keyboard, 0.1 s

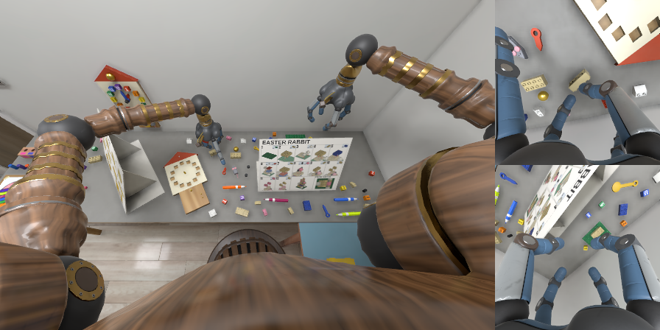R 345 550 549, 0 100 -1, 3 1 100, 76, tips 0 -48 179, 47 0 179, 0 48 179, -48 0 179. L -196 760 559, 0 100 0, -87 0 -49, 16, tips 0 17 179, 143 0 161, 0 -19 179, -146 0 158. Base. Camera 853, 0 87 49, 100 0 0

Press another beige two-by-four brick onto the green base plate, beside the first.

L> f3 x10 thumb 0 -2 0 middle 0 2 0
